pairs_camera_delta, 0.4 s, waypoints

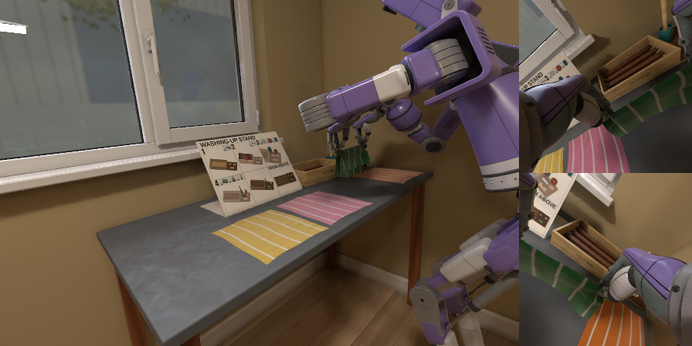R 470 -135 1155, 8 97 22, -66 -11 74, 0, tips 14 37 124, 22 48 125, 3 46 124, -13 47 121. L 330 -96 1035, 8 97 22, 66 12 -74, 0, tips 12 -47 121, 22 -50 125, 4 -57 126, -12 -48 122. Base. Camera 329, -8 -97 -21

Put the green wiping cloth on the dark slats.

R: position x=-59 y=+20 z=+126 rotation rx=+4.2 ry=+2.7 rz=+4.0 grip=+1 thumb thumb_x=+4 thumb_y=+29 thumb_z=-13 index index_x=-3 index_y=-17 index_z=-8 middle middle_x=+2 middle_y=-6 middle_z=-3 ring ring_x=+0 ring_y=+0 ring_z=+0 | L: position x=-66 y=+18 z=+133 rotation rx=+3.7 ry=+2.5 rz=+3.7 thumb thumb_x=+6 thumb_y=-19 thumb_z=-10 index index_x=-3 index_y=+15 index_z=-7 middle middle_x=+0 middle_y=+9 middle_z=-4 ring ring_x=+0 ring_y=+0 ring_z=+0 | base forward=+0 left=+0 turn_left=+0.0
